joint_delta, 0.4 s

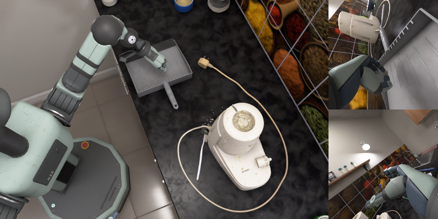R joints 147 58 48 142 -8 51 19, 463 -77 386, 44 88 16, 87 -46 17, 81, tips 13 -10 103, 18 89 104, 3 90 105, -11 90 102. L joints 153 33 -85 122 -67 -1 -92, 280 541 59, 17 33 -93, -95 31 -6, 6, tips 15 -25 90, 16 -50 92, 5 -37 58, -8 -35 51. Torso joints 653. Camera 563 -19 1251, -15 30 -94, 92 40 -2

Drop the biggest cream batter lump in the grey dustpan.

R499500500500498500498500 L495617498432498514449497t500499499i500502499m500500500r500500500
